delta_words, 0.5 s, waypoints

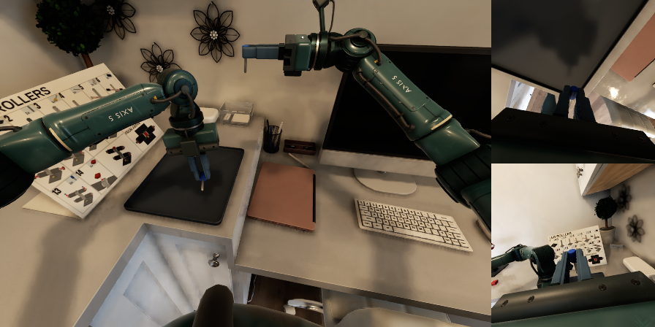R 8 91 479, -99 3 15, 16 1 99, 14. L -107 339 363, 11 99 -11, 99 -10 9, 14. Base. Head -7 40. Camera 441, 0 64 77, 100 0 0

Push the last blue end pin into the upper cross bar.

R right 0 close 14 L left 57 up 120 away 51 tipaway 29 cw 18 tipright 12 close 14 B500500500
